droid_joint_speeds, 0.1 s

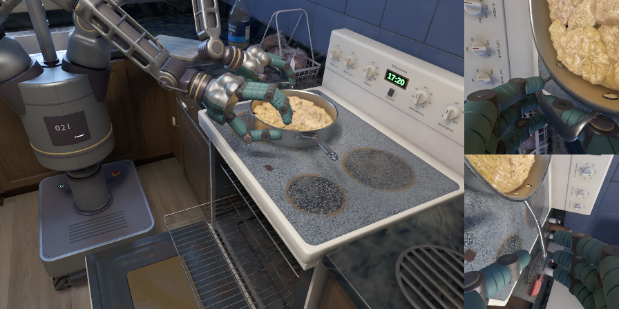R joints -41 69 2 79 -1 -24 -27, 784 602 752, 60 73 -33, 7 36 93, 39, tips 0 -35 231, 37 32 234, 0 32 234, -37 33 234. L joints 63 25 23 125 49 -68 -32, 422 853 698, 8 89 -45, -3 -45 -89, 2, tips 0 13 230, 37 -7 232, 0 -17 234, -37 -4 231. Torso joints 78. Camera 1507 109 1270, -73 34 -59, 42 91 2

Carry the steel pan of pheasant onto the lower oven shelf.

[0.12, 0.36, 0.16, -0.62, -0.32, 0.28, 0.01, 0.81, 0.000, -0.036, 0.000, 0.000, 0.022, 0.000, 0.000, 0.019, 0.000, 0.000, 0.028, 0.000, 0.00, -0.01, 0.00, 0.01, 0.00, 0.00, 0.00, 1.00, 0.000, -0.014, -0.006, 0.000, 0.000, 0.000, 0.000, 0.010, 0.000, 0.000, 0.000, 0.000, 0.000]
